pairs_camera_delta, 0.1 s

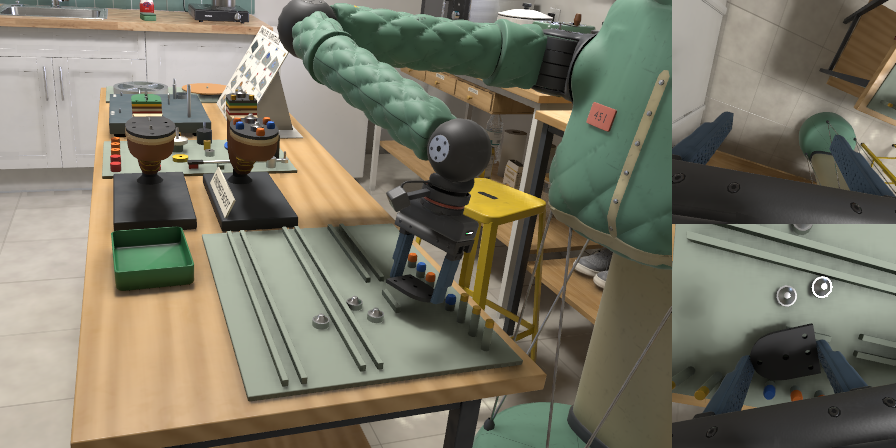R 122 88 975, -24 92 32, -68 -40 62, 71. L 404 -14 494, -7 92 39, -45 -38 81, 110. Base. Camera 1306, 7 -92 -39

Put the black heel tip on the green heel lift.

R: position x=-23 y=-36 z=+8 rotation rx=+1.0 ry=-7.6 rz=-3.6 grip=-7 | L: position x=+0 y=+0 z=+0 | base forward=+0 left=+0 turn_left=+0.0
